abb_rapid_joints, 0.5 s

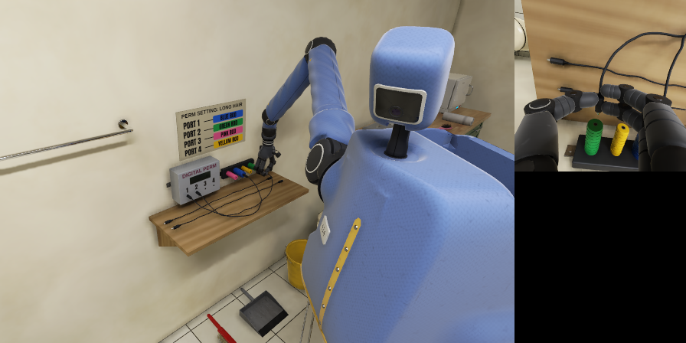R joints 22 122 -90 92 -23 24 39, 109 -1038 962, 3 -5 -100, 77 64 -1, 3, tips 0 -15 159, 15 10 161, -15 13 160. Torso joints 791. Base. Camera 418 520 1778, -15 -88 -45, -99 15 3
MoveAbsJ [22.3,121.7,-89.8,92.0,-22.8,24.5,38.9], vmax, fine, tool0;
g_MoveTo 3.2;
Set_thumb [0.0,-14.6,158.8];
Set_index [15.2,9.5,160.9];
Set_middle [-15.2,12.7,160.4];
Set_torso [791.0];
Set_base [0.0,0.0,0.0];

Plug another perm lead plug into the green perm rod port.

MoveAbsJ [22.3,120.3,-88.4,88.9,-24.7,26.7,41.6], vmax, fine, tool0;
g_MoveTo 0.0;
Set_thumb [0.0,-3.4,152.6];
Set_index [15.2,-0.6,155.5];
Set_middle [-15.2,2.8,155.3];
